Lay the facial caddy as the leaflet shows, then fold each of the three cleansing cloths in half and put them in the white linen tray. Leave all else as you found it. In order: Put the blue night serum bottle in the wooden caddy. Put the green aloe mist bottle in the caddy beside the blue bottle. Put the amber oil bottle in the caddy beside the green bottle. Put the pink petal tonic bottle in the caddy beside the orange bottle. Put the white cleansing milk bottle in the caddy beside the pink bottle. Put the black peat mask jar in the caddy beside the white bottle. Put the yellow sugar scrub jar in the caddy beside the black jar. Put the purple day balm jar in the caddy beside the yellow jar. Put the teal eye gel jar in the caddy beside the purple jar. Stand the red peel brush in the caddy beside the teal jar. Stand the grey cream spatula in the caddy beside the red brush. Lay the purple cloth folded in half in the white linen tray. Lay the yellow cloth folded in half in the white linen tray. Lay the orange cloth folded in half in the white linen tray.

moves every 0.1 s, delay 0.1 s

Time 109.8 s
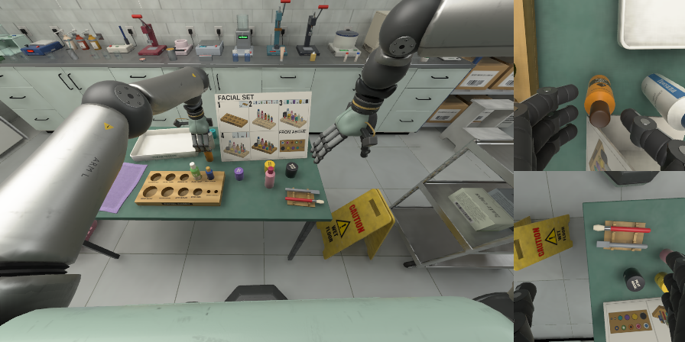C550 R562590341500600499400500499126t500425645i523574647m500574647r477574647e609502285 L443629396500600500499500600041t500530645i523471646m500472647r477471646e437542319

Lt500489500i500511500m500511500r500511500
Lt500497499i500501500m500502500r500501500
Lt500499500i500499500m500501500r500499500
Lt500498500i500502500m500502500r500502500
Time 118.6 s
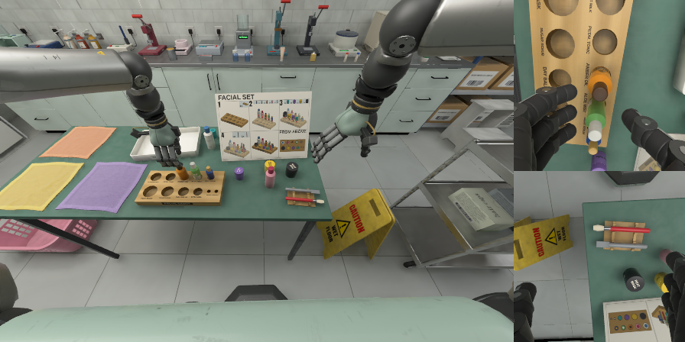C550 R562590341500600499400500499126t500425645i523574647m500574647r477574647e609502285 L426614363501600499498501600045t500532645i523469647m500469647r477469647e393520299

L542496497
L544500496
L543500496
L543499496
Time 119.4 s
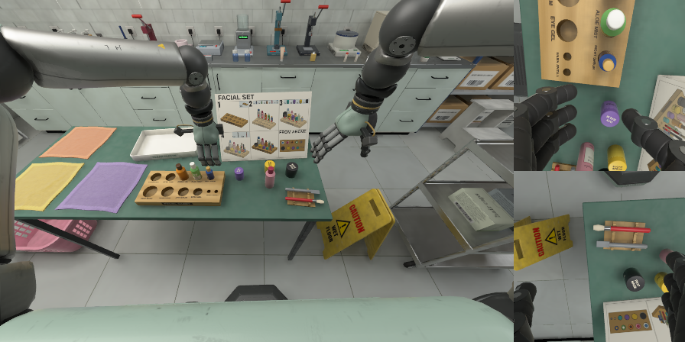C550 R562590341500600499400500499126t500425645i523574647m500574647r477574647e609502285 L465611360500600500498501600045t500532645i523469647m500469647r477469647e416518310

L543499497
L543500497
L544500496
L543499496501500501500e539500504
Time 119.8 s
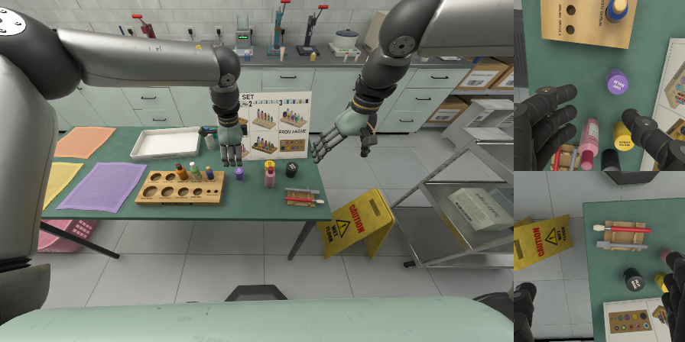C550 R562590341500600499400500499126t500425645i523574647m500574647r477574647e609502285 L482611359501600499498501600045t500532645i523469647m500469647r477469647e426519313

L542499496e543494500
L541499496e541497499
L538499496e536502499
L532501497
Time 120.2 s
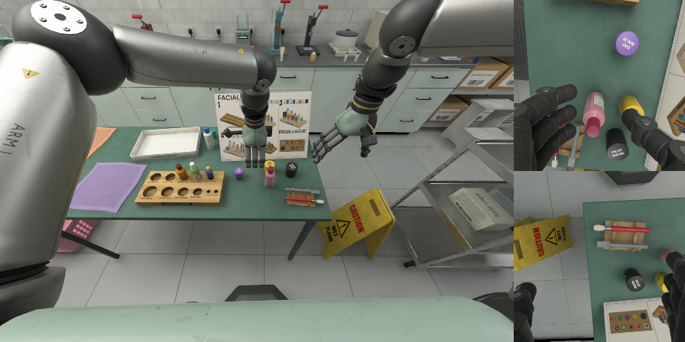C550 R562590341500600499400500499126t500425645i523574647m500574647r477574647e608502285 L501611358499600500498500600045t500532645i523469647m500469647r477469647e443518313

L526504498
L517507498
L509509498
L502506498
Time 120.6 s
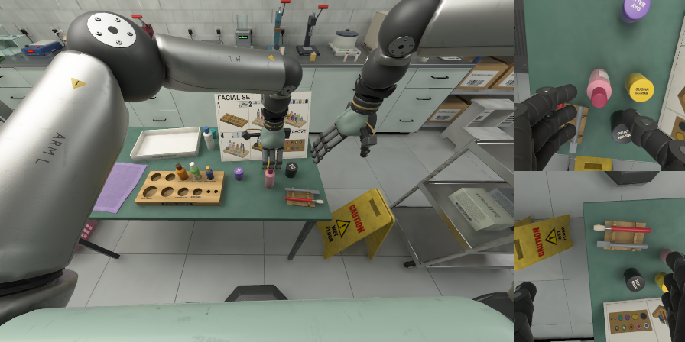C550 R561590341500600499400500499126t500425645i523574647m500574647r477574647e608502285 L513614357499600500498500600045t500532645i523469647m500469647r477469647e455520313

hold
L499499499
hold
L499500499
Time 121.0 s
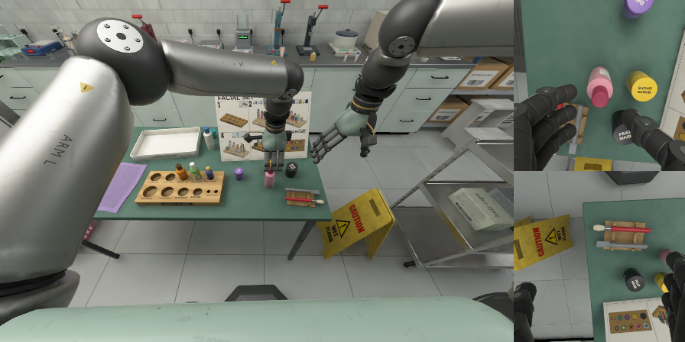C550 R562590341500600499400500499126t500425645i523574647m500574647r477574647e608502285 L514615357500600500498500600045t500532645i523469647m500469647r477469647e456521313

L498504499
L498508499
L498512499
L499514499
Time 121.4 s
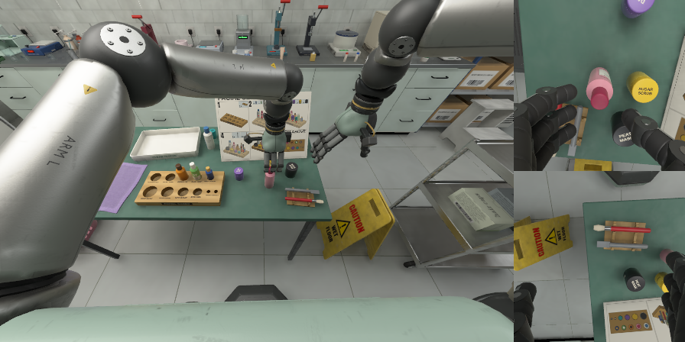C550 R562590341500600499400500499126t500425645i523574647m500574647r477574647e608502285 L514617357500600500498500600045t500532645i523469647m500469647r477469647e455523314

L499513499
L499511499
L499510499
L499507499
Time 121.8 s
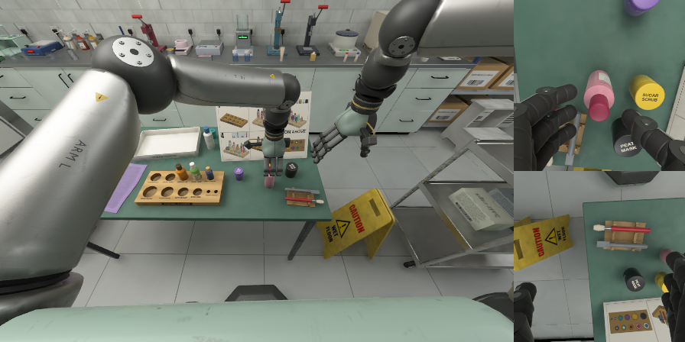C550 R562590341500600499400500499126t500425645i523574647m500574647r477574647e608502285 L514623357500600500498500600045t500532645i523469647m500469647r477469647e456526315

L499503499
L499501498
hold
Lt500497500i500504500m500505500r500504500
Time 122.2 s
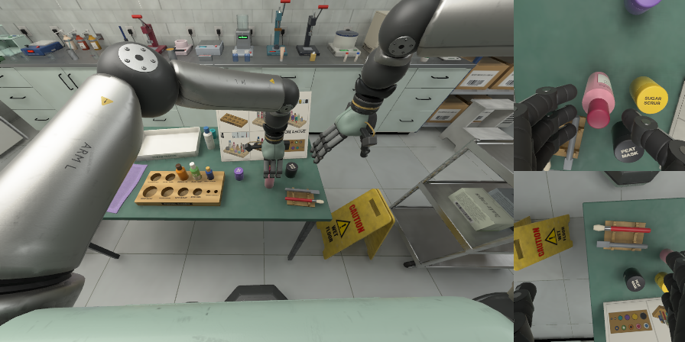C550 R562590341500600499400500499126t500425645i523574647m500574647r477574647e608502285 L514626357500600500498500600045t500532645i523469647m500469647r477469647e456528315

Lt500493500i500507500m500508500r500507500
Lt500490500i500510500m500511500r500510500
Lt500488500i500511500m500511500r500511500
Lt500493500i500505500m500506499r500505500
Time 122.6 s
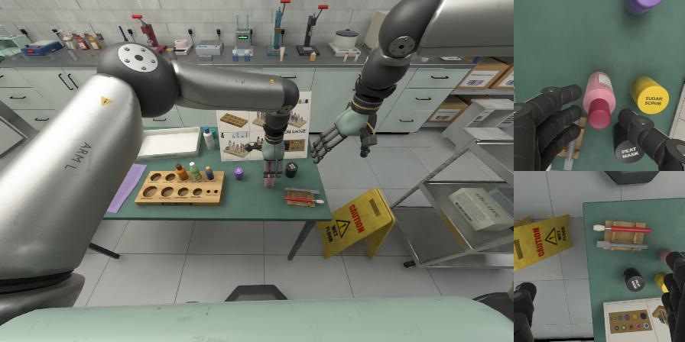C550 R562590341500600499400500499126t500425645i523574647m500574647r477574647e608502285 L514626357500600500498500600030t500525645i523477647m500478647r477477647e456528315

Lt500495500i500505500m500505499r500505500
Lt500498500i500501500r500501500
Lt500494498i500504499m500505499r500504499
Lt500488496i500506498m500508498r500506498
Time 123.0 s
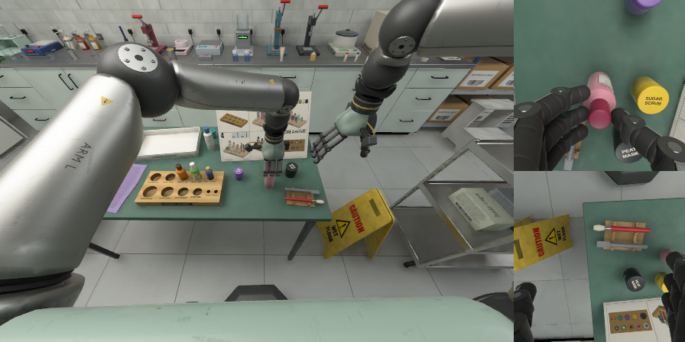C550 R562590341500600499400500499126t500425645i523574647m500574647r477574647e608502285 L514626357500600500498500600020t500520645i523482647m500482647r477482647e456528315

Lt500486494i500507497m500509497r500507497
Lt500488495i500505498m500510497r500505498
Lt500489496i500504499m500513496r500504499
Lt500491497i500502500r500502500
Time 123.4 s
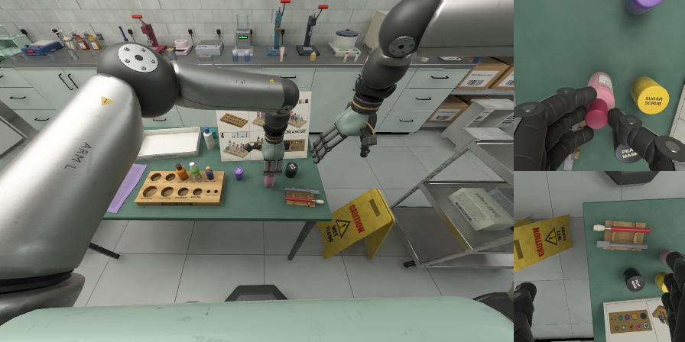C550 R562590341500600499400500499126t500425645i523574647m500574647r477574647e608502285 L514626357500600500498500600017t500516644i523489644m500481647r477489644e456528315

hold
Lt500492498m500512497
L499499499t500494498i500499501m500511497r500499501
Lt500495498i500498501m500510497r500498501
L498499499t500497499i500497501m500509497r500497501
Lt500499500i500497501m500508498r500497501
Lt500499500i500497501
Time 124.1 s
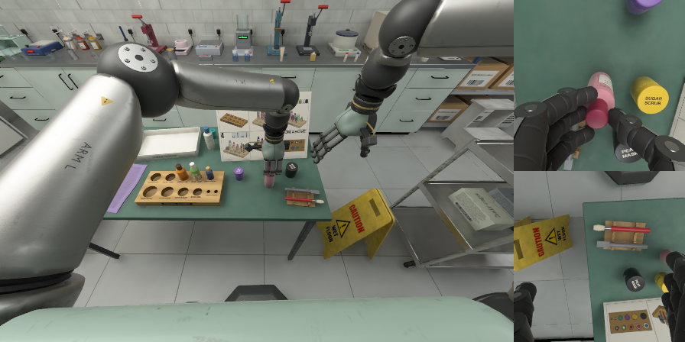C550 R562590341500600499400500499126t500425645i523574647m500574647r477574647e608502285 L514626357500600500498500600018t500517644i523489645m500481647r477488645e456528315

Lr500498501
hold
L499498498t500498499m500506498
L499491498r500499500
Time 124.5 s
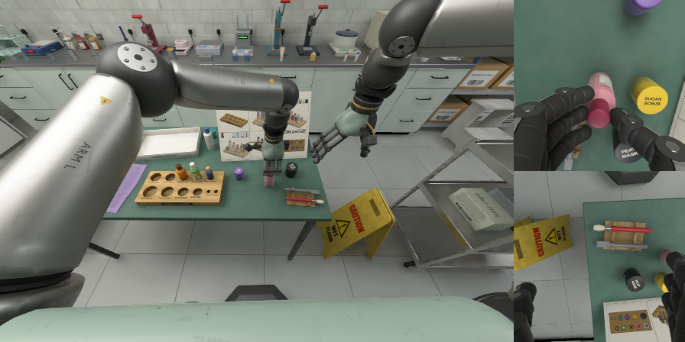C550 R562590341500600499400500499126t500425645i523574647m500574647r477574647e608502285 L514625357500600500498500600019t500518645i523486646m500482647r477486646e455528315

L499482499i500499500
L498473499m500506498
L495468498t500495499i500501500m500507498r500501500
L485469495t500494498
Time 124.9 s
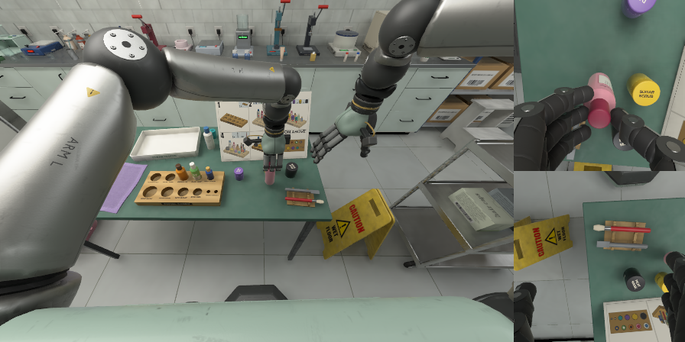C550 R562590341500600499400500499126t500425645i523574647m500574647r477574647e608502285 L513617357500600500498500600019t500519645i523485646m500482647r477485646e455524314

L473475493t500493498m500508498
L465486492t500494498i500501500r500501500
L461495491t500496499m500508498e464492498
L460499490t500497499m500507498e464494497
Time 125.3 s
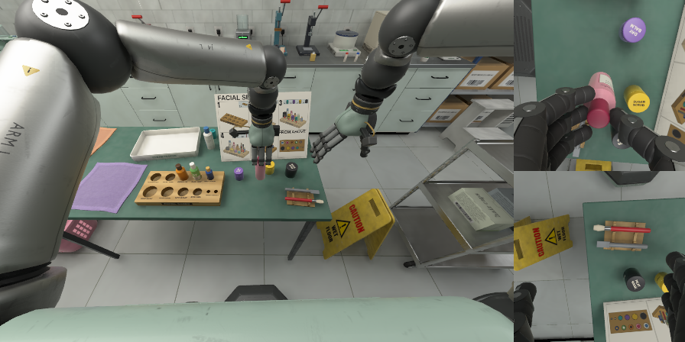C550 R561590341500600499400500499126t500425645i523574647m500574647r477574647e608502285 L502609355500600500498500600018t500518645i523487646m500482648r477486646e444516313

L460499491t500498499i500499500r500499500e464496496
L461499491t500498499m500506498e466497495
L461499490499500500500t500498499i500498500e466498493
L460499490m500505498r500499500e467498492
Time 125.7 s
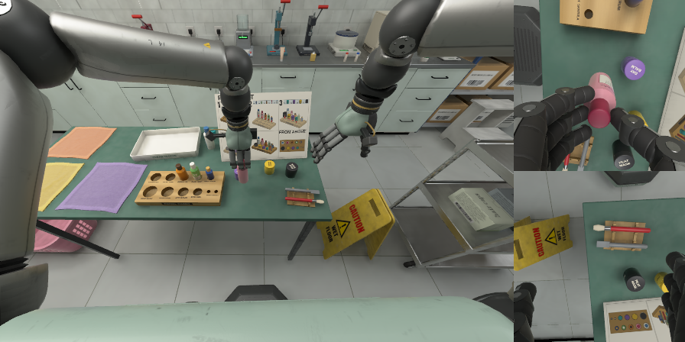C550 R562590341500600499400500499126t500425645i523574647m500574647r477574647e609502285 L482609351500600500498500600019t500519645i523486646m500483648r477486646e423514310

L461499491t500497499m500506498e468499491
L461499492t500495499i500501500m500507498r500501500e470499490
L461500493499500500500t500493498i500502500
L461499495
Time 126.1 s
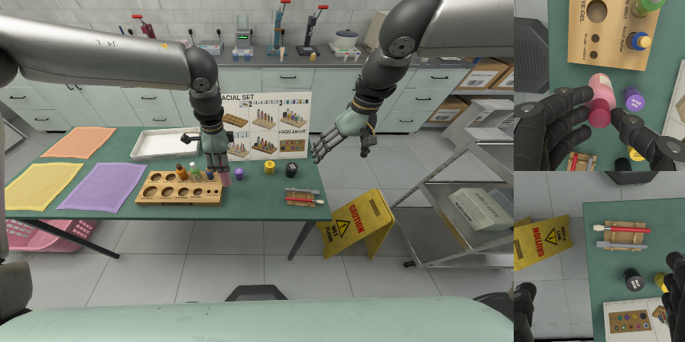C550 R562590341500600499400500499126t500425645i523574647m500574647r477574647e609502285 L468609348500600500498500600019t500519645i523485646m500483647r477486646e412513306

L460499497t500494498
L460499498t500496499
L459499499t500497499i500499500m500506498r500499500
L460499499499500501500t500498499e480500486
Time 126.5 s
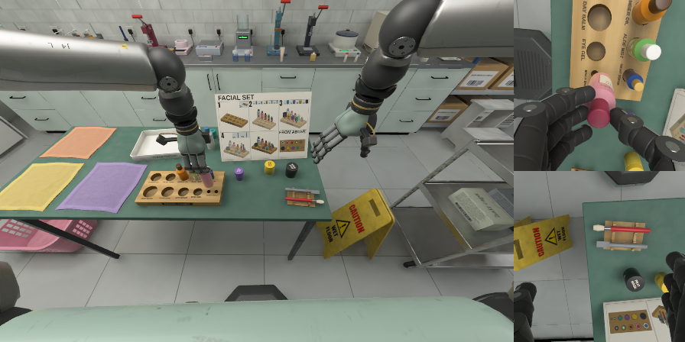C550 R562590341500600499400500499126t500425645i523574647m500574647r477574647e609502285 L451609347500600499498501600018t500518645i523487646m500482648r477487646e399514300

L460499499t500498499e482500486
L460499500t500498499i500499500m500505498r500499500e481502486
L461498500500500500500e482503487
L461499499t500496499m500506498e483503487
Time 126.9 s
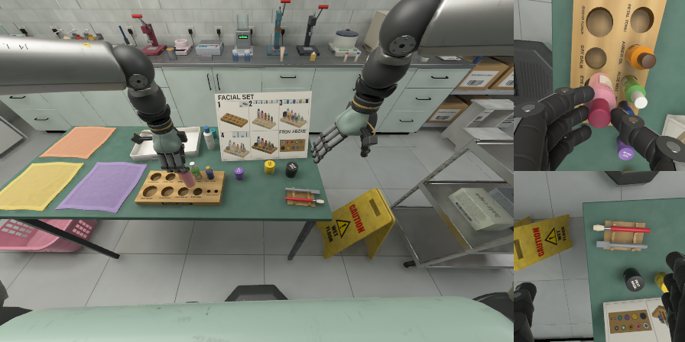C550 R562590341500600499400500499126t500425645i523574647m500574647r477574647e609502285 L433609348500600498498502600019t500519645i523486646m500483648r477485646e390514294

L460499500t500494498i500501500r500501500e485503488
L461500502m500507498r500502500e487504490
L463500505t500494498e491505494
L470501515e501503503
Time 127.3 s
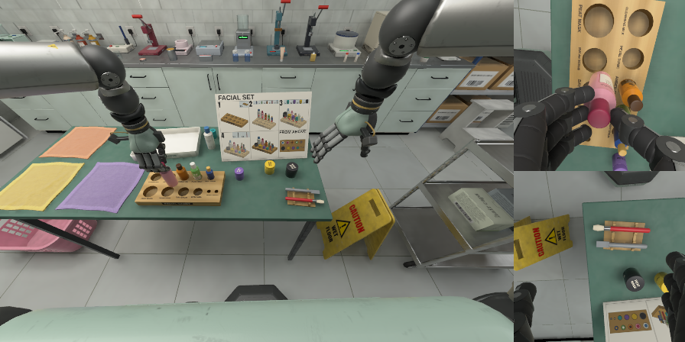C550 R562590341500600499400500499126t500425645i523574647m500574647r477574647e609502285 L416609349500600498498502600018t500519645i523486646m500483648r477486646e382516288

L478503525t500496499m500507498e512503514
L488506528m500506498r500499500e517505520
L495509525t500497499i500499500e518507521
L499511517t500498499e513507516
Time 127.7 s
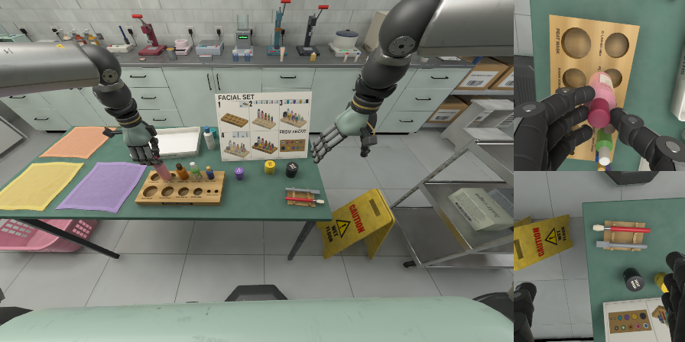C550 R562590341500600499400500499126t500425645i523574647m500574647r477574647e609502285 L408611360500600498498502600019t500519645i523486646m500482648r477487646e385517291

L500511507m500505498r500499500
L500507501
Lt500496499m500506498
Lt500494498i500501500m500507498r500501500
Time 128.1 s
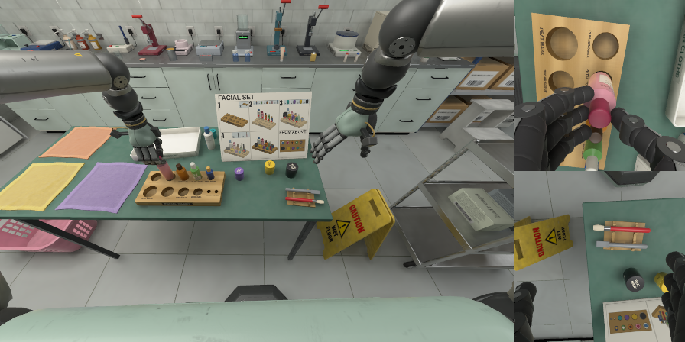C550 R562590341500600499400500499126t500425645i523574647m500574647r477574647e609502285 L407616363500600498498502600019t500519645i523486646m500483647r477486646e388520295

Lt500493498i500502500
Lm500508498
hold
Lt500496499i500499500m500507498
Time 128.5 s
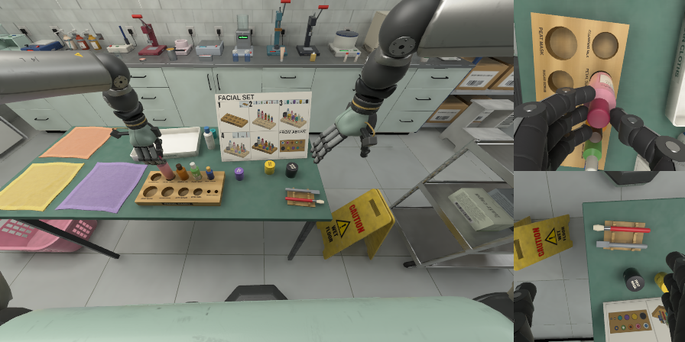C550 R562590341500600499400500499126t500425645i523574647m500574647r477574647e609502285 L407616363500600498498502600018t500518645i523487646m500482648r477487646e388520295

L501498499t500497499r500499500
Lt500498500m500506498
L501499499i500499500
Lt500499499m500505498r500499500
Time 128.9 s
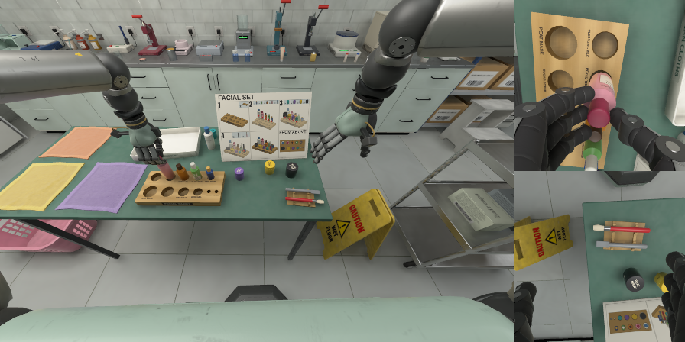C550 R562590341500600499400500499126t500425645i523574647m500574647r477574647e609502285 L408616364500600498498502600019t500519645i523486646m500482648r477486646e388520296

Lt500498499i500499500
L501499498
L501501498500500501500t500496499m500505498
L501502499t500494498i500501500m500506498r500501500
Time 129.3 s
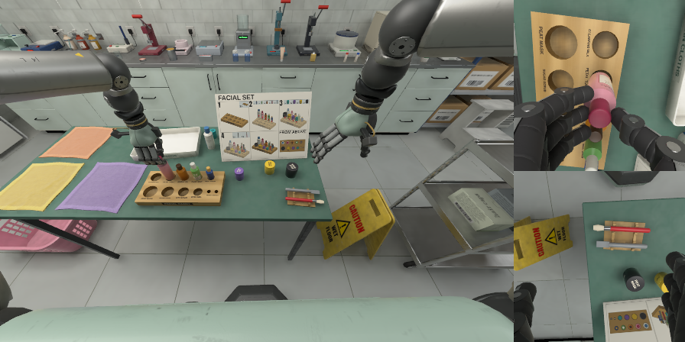C550 R562590341500600499400500499126t500425645i523574647m500574647r477574647e609502285 L408616363499600498498502600019t500520645i523485646m500483647r477485646e388520296

L501503499500500501500
L500502499t500494498m500507498
L500502499
L500502499t500495499m500506498
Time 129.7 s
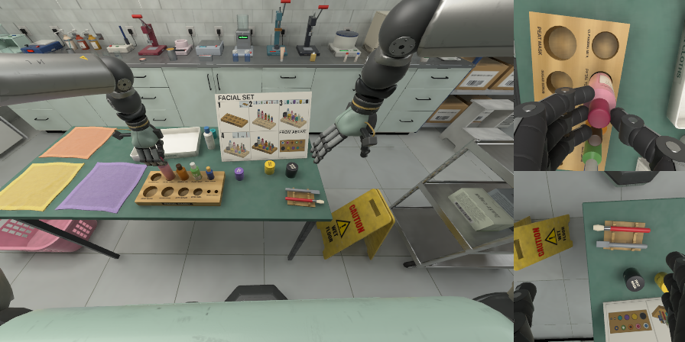C550 R562590341500600499400500499126t500425645i523574647m500574647r477574647e609502285 L408618363498600498498502600018t500519645i523486646m500483648r477486646e388521296

L500503498t500496499
L500502498t500497499
Li500499500m500506498r500499500
Lt500498499
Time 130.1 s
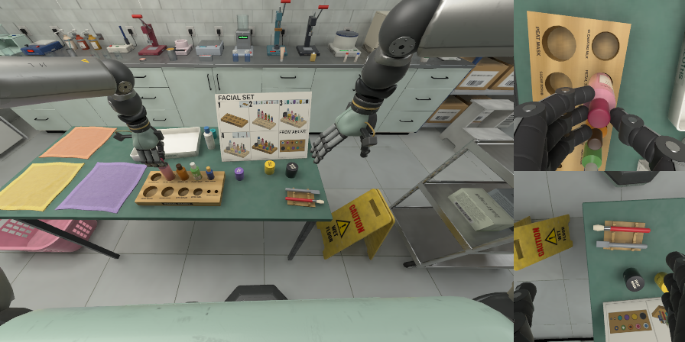C550 R562590341500600499400500499126t500425645i523574647m500574647r477574647e609502285 L408619363498600498498502600019t500519645i523486646m500482648r477486646e388522296

Lm500505498
hold
L501499499t500495499i500501500m500506498r500501500
L501499500t500494498m500507498
L501500500t500493498i500502500r500502500
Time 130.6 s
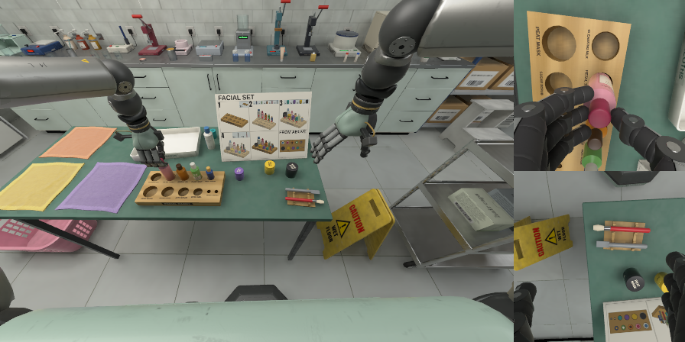C550 R562590341500600499400500499126t500425645i523574647m500574647r477574647e609502285 L408619363498600498498502600019t500519645i523486646m500483647r477485646e388522296

L500503499t500494498i500501500
L500505499t500496499m500507498r500500499
L500506499t500497499i500499500m500506498r500499500
L500505499t500498499e500508503
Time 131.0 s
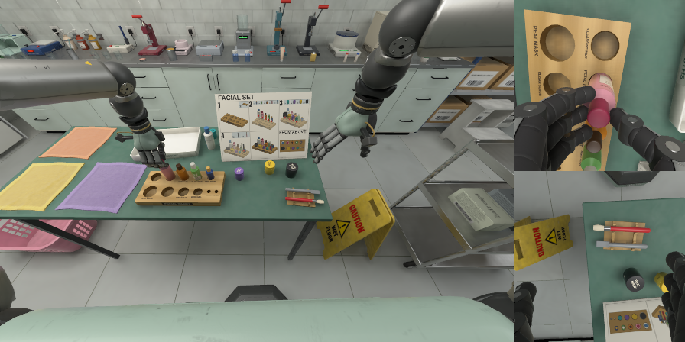C550 R562590341500600499400500499126t500425645i523574647m500574647r477574647e609502285 L408621364498600498498502600018t500518645i523487646m500482648r477487646e388523297

L500504499i500498500e499510503
L500503498t500499500i500499500m500503499e500507503
Lt500499500i500501500m500499500r500501500e501504503
Lt500501500i500501500r500500499
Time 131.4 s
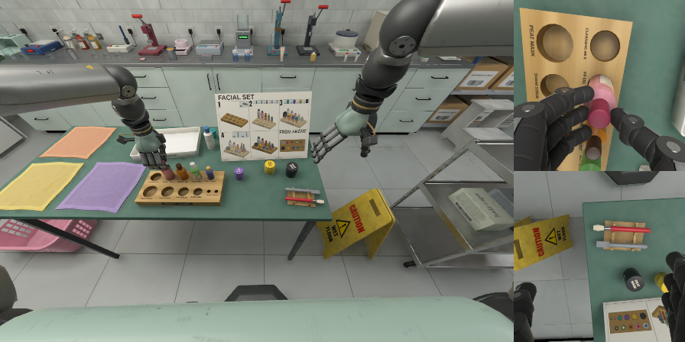C550 R562590341500600499400500499126t500425645i523574647m500574647r477574647e609502285 L408623364499600498498502600019t500519645i523486646m500483647r477486646e387525297

L500500499i500499500m500499500r500499500
Lt500501500m500499500r500498500
Lt500501500i500498500m500498500r500498500
Lt500505500i500495500m500495500r500494500
Lt500508500i500490501m500493500r500491501
